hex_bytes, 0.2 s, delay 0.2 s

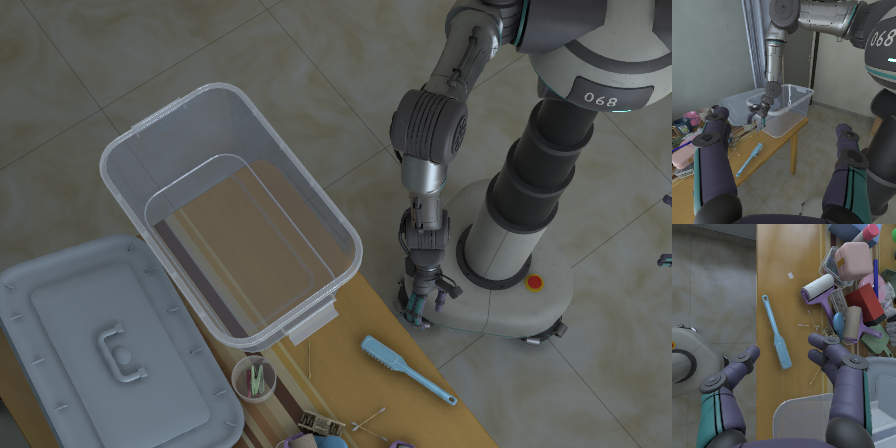R 173 1387 408, 8 84 -53, -71 -32 -62, 39, tips 0 -26 96, 8 25 97, -8 25 97. L 489 1162 467, -97 7 22, 23 11 97, 83, tips 0 50 96, 8 -49 97, -8 -49 97. Camera 1611, 2 93 38, 100 -2 0

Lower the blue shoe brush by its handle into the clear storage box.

87182D8F68AF72374D85B800800800800800800800800800800800800800800800000800800800800800800800800800
